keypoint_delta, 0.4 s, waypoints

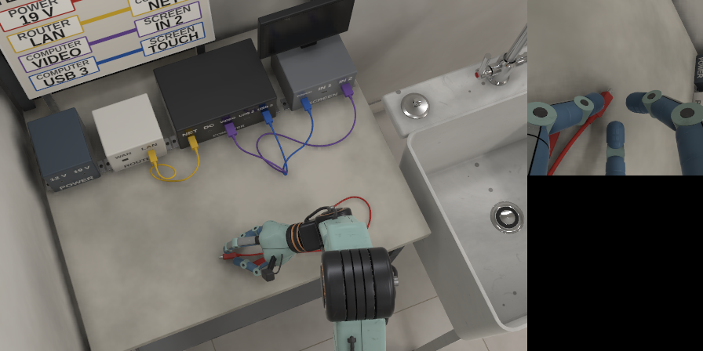R -40 1418 378, -80 60 -1, -31 -40 86, 24, tips 0 -20 147, 18 10 146, -17 10 146. Base. Camera 1454, 1 93 36, 100 -1 0

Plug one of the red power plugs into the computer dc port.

R492519497498499503500500504t500500500i499501500 B500500500
